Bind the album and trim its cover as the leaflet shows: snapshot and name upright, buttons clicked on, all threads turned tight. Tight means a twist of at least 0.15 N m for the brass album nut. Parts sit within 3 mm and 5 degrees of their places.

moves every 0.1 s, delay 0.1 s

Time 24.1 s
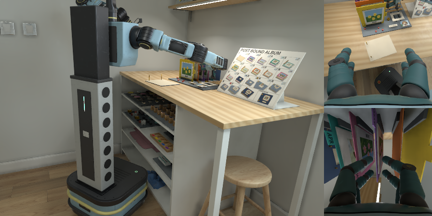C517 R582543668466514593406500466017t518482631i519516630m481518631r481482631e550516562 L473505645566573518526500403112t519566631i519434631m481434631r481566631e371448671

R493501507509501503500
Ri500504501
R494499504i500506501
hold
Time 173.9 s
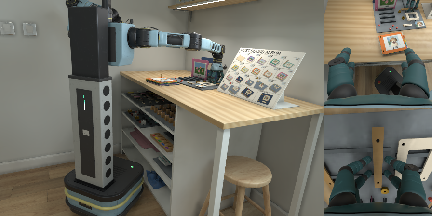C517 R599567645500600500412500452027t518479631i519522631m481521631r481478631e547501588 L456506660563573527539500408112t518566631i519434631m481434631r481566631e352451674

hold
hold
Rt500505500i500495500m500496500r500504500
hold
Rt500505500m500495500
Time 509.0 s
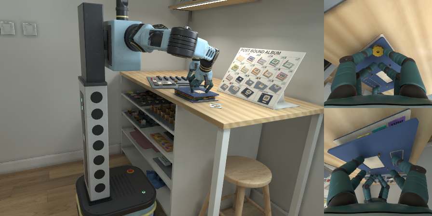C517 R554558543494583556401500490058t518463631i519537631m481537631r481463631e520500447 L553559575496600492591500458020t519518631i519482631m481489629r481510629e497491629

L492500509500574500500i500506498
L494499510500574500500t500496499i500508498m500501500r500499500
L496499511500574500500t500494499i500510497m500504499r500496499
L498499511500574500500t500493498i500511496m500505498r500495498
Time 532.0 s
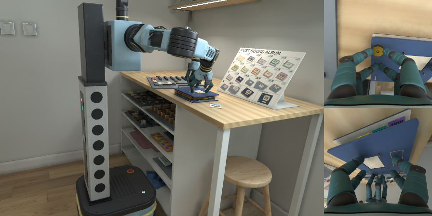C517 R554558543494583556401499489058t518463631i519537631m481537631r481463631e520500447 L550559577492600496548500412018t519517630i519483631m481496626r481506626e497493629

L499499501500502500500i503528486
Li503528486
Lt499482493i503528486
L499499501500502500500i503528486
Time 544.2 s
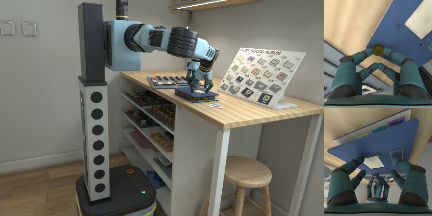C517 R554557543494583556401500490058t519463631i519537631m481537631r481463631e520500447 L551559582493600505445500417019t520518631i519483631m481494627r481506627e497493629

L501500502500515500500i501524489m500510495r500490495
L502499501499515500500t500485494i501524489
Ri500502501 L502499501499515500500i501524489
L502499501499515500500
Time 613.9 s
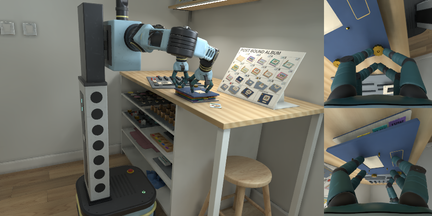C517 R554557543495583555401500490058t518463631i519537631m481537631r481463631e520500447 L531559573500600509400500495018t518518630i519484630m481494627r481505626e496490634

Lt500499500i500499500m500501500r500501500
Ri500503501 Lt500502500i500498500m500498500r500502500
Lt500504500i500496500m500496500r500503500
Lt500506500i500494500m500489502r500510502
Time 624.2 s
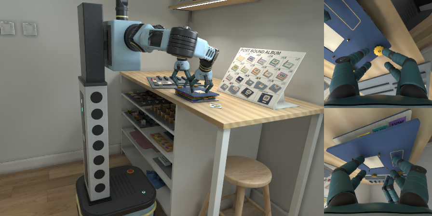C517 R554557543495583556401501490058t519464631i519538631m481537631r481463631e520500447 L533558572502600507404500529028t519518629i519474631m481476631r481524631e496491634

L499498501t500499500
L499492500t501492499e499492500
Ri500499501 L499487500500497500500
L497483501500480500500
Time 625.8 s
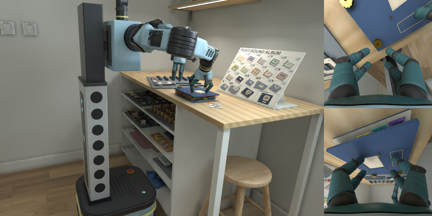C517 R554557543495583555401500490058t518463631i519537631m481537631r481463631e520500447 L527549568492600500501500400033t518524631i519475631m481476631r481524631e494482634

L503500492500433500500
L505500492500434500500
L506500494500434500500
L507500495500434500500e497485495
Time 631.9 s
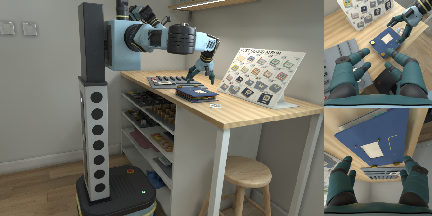C517 R554546543494583556401500490112t519435632i519564631m481564632r481436632e519498447 L517506581565573480471500404033t518524631i519475631m481476631r481524631e456461664

hold
R503503493496502500500t500512500i500488500m500488500r500512500
R507506485491504500500
R513511476485507500500t500511500i500489500m500489500r500511500
R517514469481508500500t500510499i500489499m500490499r500510499
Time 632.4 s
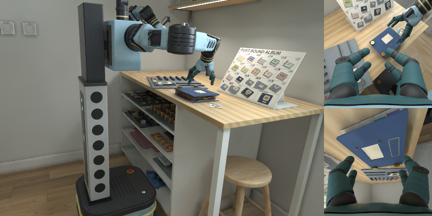C517 R556548541495586551400499492095t519445632i519556631m481556632r481444632e519498447 L517506581565573480471500404033t518524631i519475631m481476631r481524631e456461664

R520516464477510500500t500511498i500489499m500489499r500511500
R521517461476510500500t500511493i500489494m500489494r500511495
R521518460475511500500t500515485i500487487m500487487r500512488
R521519460475511500500t500514484i500484483m500484483r500517482
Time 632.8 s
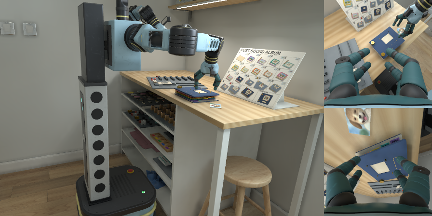C517 R562553529499595531400498502068t519459627i519543628m481543628r481457629e521500448 L517506581565573480471500404033t518524631i519475631m481476631r481524631e456461664

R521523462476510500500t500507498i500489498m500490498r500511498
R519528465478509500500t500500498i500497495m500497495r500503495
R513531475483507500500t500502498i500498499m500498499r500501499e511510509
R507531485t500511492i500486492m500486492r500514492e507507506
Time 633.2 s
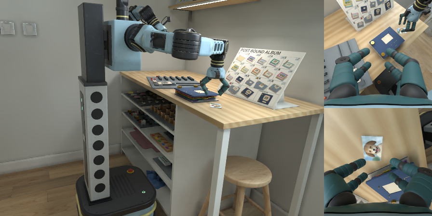C517 R568560518500600509401499512047t518468619i519531620m481532620r481468621e524503450 L517506581565573480471500404033t518524631i519475631m481476631r481524631e456461664

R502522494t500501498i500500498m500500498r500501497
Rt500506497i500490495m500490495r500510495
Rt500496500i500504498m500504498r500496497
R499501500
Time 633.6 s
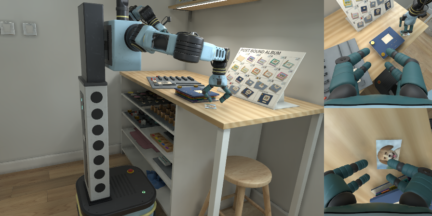C517 R570568514500600500401500516033t519475613i519524614m481524614r481476614e526504452 L517506581565573480471500404033t518524631i519475631m481476631r481524631e455461664

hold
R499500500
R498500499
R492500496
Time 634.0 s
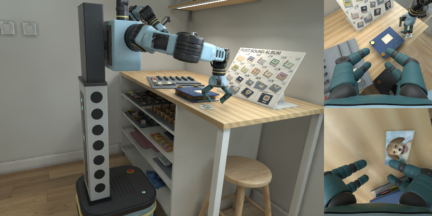C517 R570568514500600500401500516041t519471613i519528613m481528613r481471613e526504452 L517506581565573480471500404033t518524631i519475631m481476631r481524631e455461664

R484500491500499500500
R477500487
R473500484500498500500
R474500484
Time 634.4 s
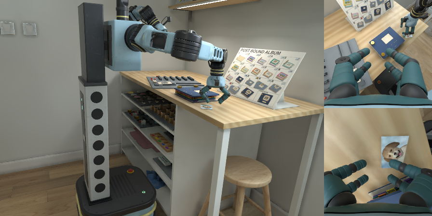C517 R565569511500600500401500515041t519471613i519528613m481528613r481471613e521501448 L517506581565573480471500404033t518524631i519475631m481476631r481524631e456461664

R477500487
R484500491 L499500501
hold
hold
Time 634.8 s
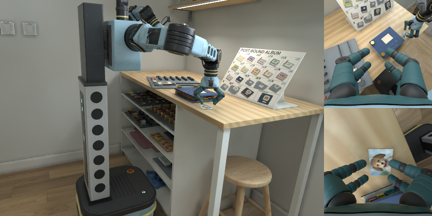C517 R559569507500600500401500514041t519471613i519528613m481528613r481471613e517498445 L517506581565573480471500404033t518524631i519475631m481476631r481524631e455461664

hold
hold
R499505501
R499510501
R499513501
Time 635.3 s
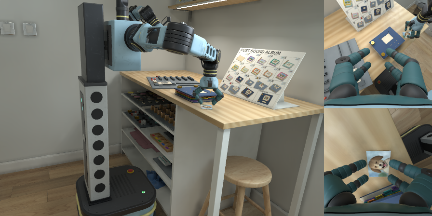C517 R559570506500600500401500514041t519471613i519528613m481528613r481471613e516497445 L517506581565573480471500404033t518524631i519475631m481476631r481524631e455461664

R499513500
hold
hold
hold
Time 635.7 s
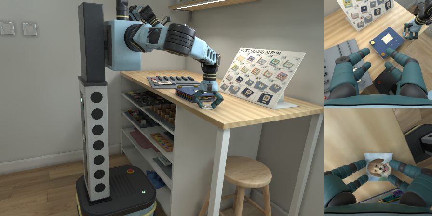C517 R559573507500600500401500514041t519471613i519528613m481528613r481471613e517498445 L517506581565573480471500404033t518524631i519475631m481476631r481524631e455461664

R499502500
hold
Ri500501501m500501501
Rt500503497i500498497m500498497r500503497
hold
Ri500497497m500497497
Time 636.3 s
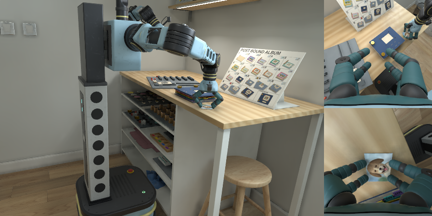C517 R558573507500600500401500514038t519473611i519527611m481527611r481473611e517498445 L517506581565573480471500404033t518524631i519475631m481476631r481524631e456461664

Rt500501500i500499500m500499500r500501500
Rt500503499i500496499m500496499r500504499
Rt500505498i500493497m500493497r500507497
R499499500t500506497i500491496m500491496r500509496
R499490500
R499479502500499499500
R498466512500496499500
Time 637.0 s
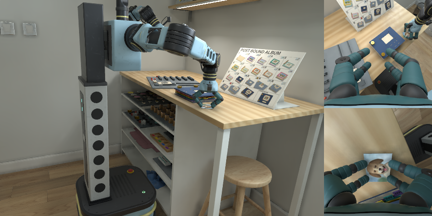C517 R559572506500600500401500514037t519473611i519527611m481527611r481473611e517498445 L517506581565573480471500404033t518524631i519475631m481476631r481524631e455461664

R498461524500492500500
R497466539500486500500
R498476551500482501500
R498485559500479500500
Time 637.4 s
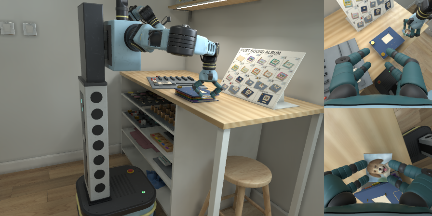C517 R558561514500600500400500504037t519473611i519527611m481527611r481473611e519499447 L517506581565573480471500404033t518524631i519475631m481476631r481524631e455461664

R497489562500477500500e544526544
R496490563500477500500e542524549 Le497498500
R496490563500477500500e539520553
R496494560500478500500
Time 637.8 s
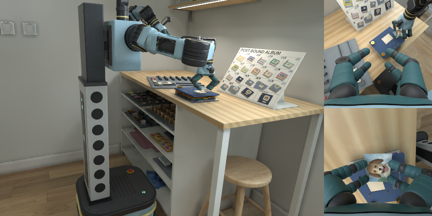C517 R558557536499600500403499477037t519473611i519527611m481527611r481473611e536510464 L517506581565573480471500404033t518524631i519475631m481476631r481524631e455461664

R497499555500480500500
R498508540500486499500
R498515523
R498514509501496499500
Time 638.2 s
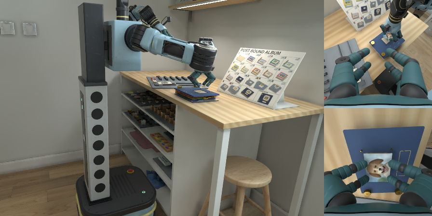C517 R558559551499600499408499460037t519473611i519527611m481527611r481473611e543514477 L517506581565573480471500404033t518524631i519475631m481476631r481524631e455460664

hold
hold
R499501500
hold
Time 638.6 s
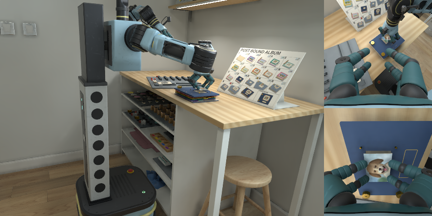C517 R558561551500600500409500458037t519473611i519527611m481527611r481473611e543515477 L517506581565573480471500404033t518524631i519475631m481476631r481524631e455460664

hold
R499503500500501500500
R498507500
R498510500
R499509500
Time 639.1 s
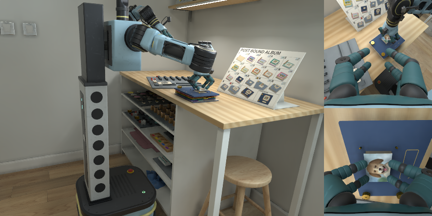C517 R558562551500600500409500459037t519473611i519527611m481527611r481473611e543515477 L517506581565573480471500404033t518524631i519475631m481476631r481524631e455460664

R499506500
hold
hold
hold
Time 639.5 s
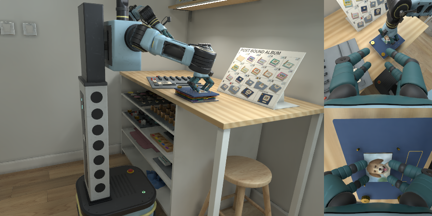C517 R557565552500600500409500459037t519473611i519527611m481527611r481473611e543516477 L517506581565573480471500404033t518524631i519475631m481476631r481524631e455460664

hold
Rt500503499i500495498m500495498r500504498
Rt501500500i500499500m500499500r500500501
Rt500499501i500501501m500501501r500499501
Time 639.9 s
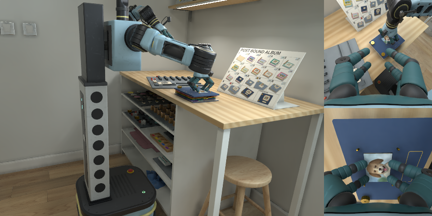C517 R557565552500600500409500459037t519473611i519527611m481527611r481473611e543516477 L517506581565573480471500404033t518524631i519475631m481476631r481524631e455460664

Rt500498502i500502502m500502502r500498502
hold
Rm500501501
Ri500502501
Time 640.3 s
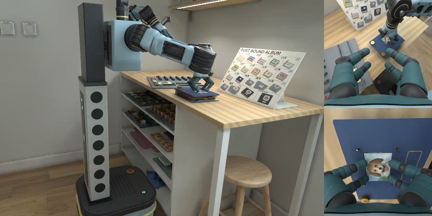C517 R557564551500600500409500459039t519473612i519528613m481528613r481472613e543516477 L517506581565573480471500404033t518524631i519475631m481476631r481524631e455460664

Ri500502501m500501500
R499496500t500497501
R499487500i500503501
R498477501499503500500i500501500
R494468503499508499500t499500500
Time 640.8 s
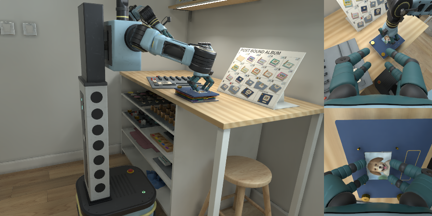C517 R557561552500600500408500460042t519471613i519529613m481529613r481472613e543515477 L517506581565573480471500404033t518524631i519475631m481476631r481524631e455460664

R491467506499512498500i500499500
R490472507498514497500
R490479507498514497500
R492485506498513497500e506491510
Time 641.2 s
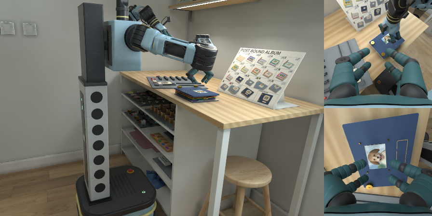C517 R555553553502600498404501471041t518471613i519529613m481529613r481472613e545513479 L517506581565573480471500404033t518524631i519475631m481476631r481524631e455460664

R494490504499509498500
R496494502
hold
R498498500500501500500
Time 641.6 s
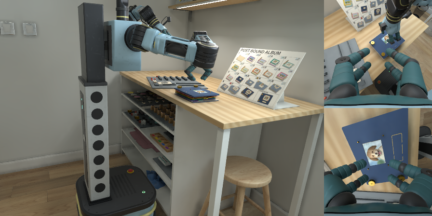C517 R554550554504600497402503480041t518471613i519528613m481529613r481472613e546511482 L517506581565573480471500404033t518524631i519475631m481476631r481524631e455460664

hold
hold
R499500500
hold
hold
R499500500
hold
R499500500
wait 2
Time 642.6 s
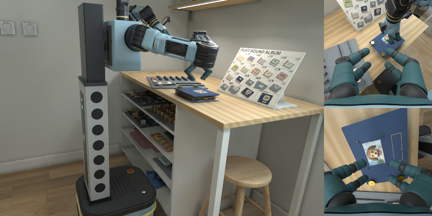C517 R554550555504600497402503481041t518471613i519528613m481529613r481472613e546511482 L517506581565573480471500404033t518524631i519475631m481476631r481524631e455460664

B500503501
B501511503
B501523505
B501536508
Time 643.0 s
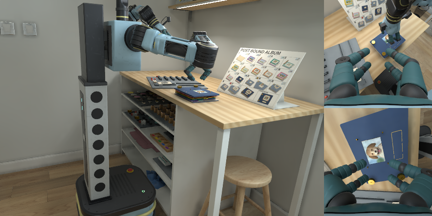C517 R553550557504600497402503480041t518471613i519528613m481529613r481472613e546511484 L516506583565573481472501404033t518524631i519475631m481476631r481524631e454460666

B502546510
B502554512
B502560513
B503563514
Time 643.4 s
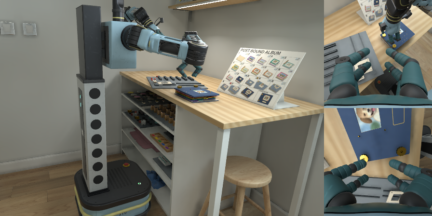C517 R543550581504600497403503477041t518471613i519528613m481529613r481472613e540511505 L505506607566573483475500403033t518524631i519475631m481476631r481524631e442461684

B503563514
B502561514
B502556513
B502549511
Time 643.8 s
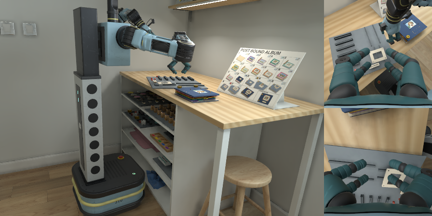C517 R529550614504600497404503473041t518471613i519528613m481529613r481472613e528511540 L490506638567573486479500402033t518524631i519475631m481476631r481524631e422460714

B502540509
L501500497500500500500 B501529507
B500516504
hold
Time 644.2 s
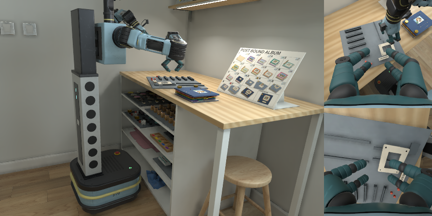C517 R522550628504600497404503471041t518471613i519528613m481529613r481472613e523511554 L483506651567573487481499402033t518524631i519475631m481476631r481524631e413460725

hold
hold
hold
hold
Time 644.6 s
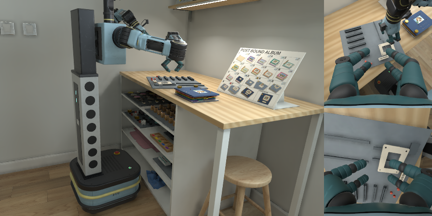C517 R523550627504600497404503471041t518471613i519528613m481529613r481472613e523511554 L483506650567573487481500402033t518524631i519475631m481476631r481524631e413461725

hold
hold
hold
R496504500500504499500t500506496i500494496m500494496r500506496e501496501
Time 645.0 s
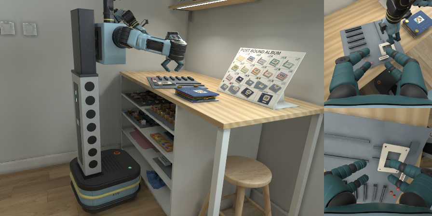C517 R523550627504600497404503471041t518471613i519528613m481529613r481472613e523511554 L483506650567573487481500402033t518524631i519475631m481476631r481524631e413461725

R493511501499509498500t500509496i500492496m500491496r500508496e501497502
R489521502499514496500t501509497i500492497m500491497r500508497e501500503
R488530502499516496500t501501498i500498498m500498498r500502498
R490534502499513497500t500507496i500491494m500490494r500510494
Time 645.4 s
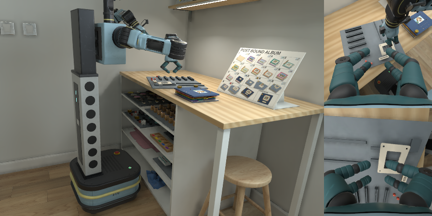C517 R521554628506600495402505480025t518480609i519521610m481521609r481479610e523510555 L483506650567573487481500402033t518524631i519475631m481476631r481524631e412461725

R494532501t500503499i500496498m500496498r500504498
R497523500t500506498i500492496m500492496r500508496
Rt500498503i500502503m500503503r500498503
Rt500498502r500497503
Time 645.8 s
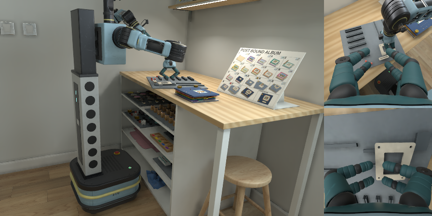C517 R519564628508600494401507489014t519485607i519515606m481514606r481485606e523514556 L483506650567573487481500402033t518524631i519475631m481476631r481524631e412461725

Rt500497502i500504503m500504503
Ri500502501
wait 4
R499499500
hold
hold
R499505500500500499500
R499511500
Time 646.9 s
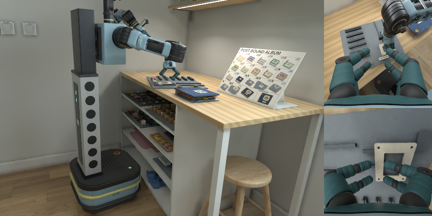C517 R519564628508600494401507489021t518481609i519519609m481518609r481482609e523514556 L483506650567573487481500402033t518524631i519475631m481476631r481524631e412461725

R499515500
R499515500
hold
hold
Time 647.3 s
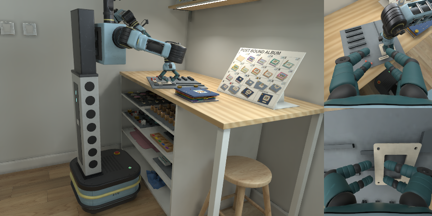C517 R519569628508599494401508489021t518481609i519519609m481518609r481482609e522516556 L483506650567573487481500402033t518524631i519475631m481476631r481524631e412461725

R499502500
hold
hold
hold
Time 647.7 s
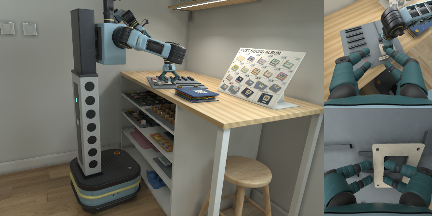C517 R519570628509599494401508489021t518481609i519519609m481518609r481482609e522516556 L483506650567573487481500402033t518524631i519475631m481476631r481524631e412461725

Rt500505500i500495500m500495500r500505500
hold
Rt500505500i500495500m500495500r500505500
Rt500505500i500495500m500495500r500505500
Rt500505500i500497500m500498500r500505500
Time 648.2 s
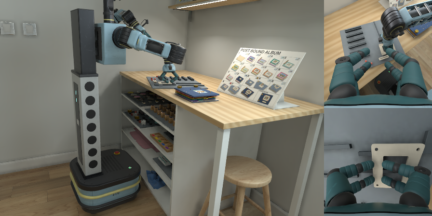C517 R519570628509599494401508489011t519486609i519514609m481514609r481486609e522516556 L483506650567573487481500402033t518524631i519475631m481476631r481524631e412461725

Rt500501498i500498498m500499499r500502498
Rt500503496i500496496m500496497r500505495
Rt500504495i500494495m500494496r500506494
R499498499i500494496
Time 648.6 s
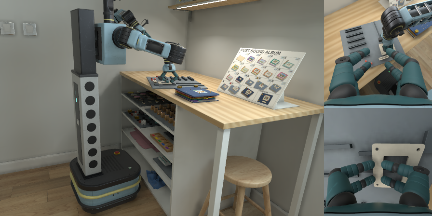C517 R519570628508599494401508489010t519487609i519513609m481513609r481487610e522516556 L483506650567573487481500402033t518524631i519475631m481476631r481524631e412461725

R499488500
R501476498
R507466488501499500500
R515463474501497501500
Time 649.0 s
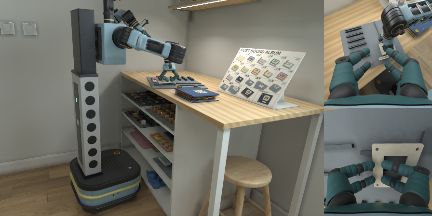C517 R519565628509599494401508489010t519487608i519514609m481513609r481487609e523514555 L483506650567573487481500402033t518524631i519475631m481476631r481524631e412461725

R525471460501495501500
R531482449500493502500
R535491443500493502500
R536496441500493502500
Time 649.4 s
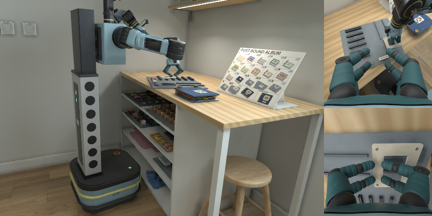C517 R526557618508600496401507485010t519487608i519514609m481513609r481487609e520509544 L483506650567573487481500402033t518524631i519475631m481476631r481524631e412461725

R537497441500493502500
R537497440500492502500
R538496440501492501500t500504498m500493495
R537497440501492501500
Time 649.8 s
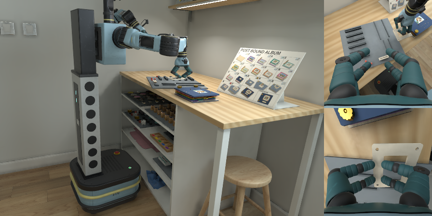C517 R539556597505600497403504476010t519487608i519514609m481513609r481487609e509503525 L483506650567573487481500402033t518524631i519475631m481476631r481524631e412461725

R537497439500493501500
R537496440500493501500
R537496440500493501500
R537497441500492502500
